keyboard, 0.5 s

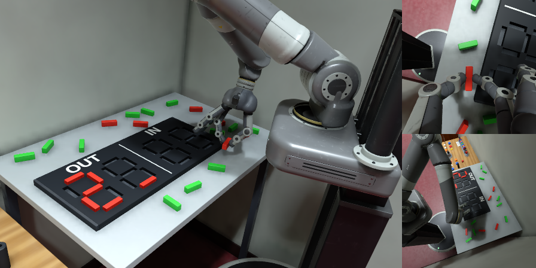R 156 569 1025, -18 94 -29, -91 -5 41, 11, tips 0 -18 175, 30 106 171, 0 16 177, -30 107 170. Camera 1439, 5 48 88, 99 -11 0

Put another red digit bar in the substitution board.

> a103 r7 s54 e4 l1 x11 index 0 -7 4 ring 0 -7 3
